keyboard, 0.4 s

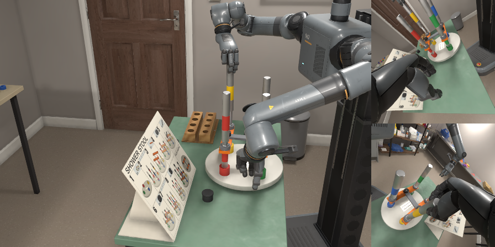R 165 506 1442, 2 100 -1, 16 -1 -99, 20, tips 17 29 123, 25 64 124, 6 66 124, -14 43 57. L 182 684 951, 0 100 0, 16 0 -99, 49, tips 17 -14 124, 26 -79 125, 6 -80 124, -13 -41 67. Base. Camera 916, -1 46 89, 100 3 0

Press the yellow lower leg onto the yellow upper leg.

R> d2 f10 j1 x15 L> x1
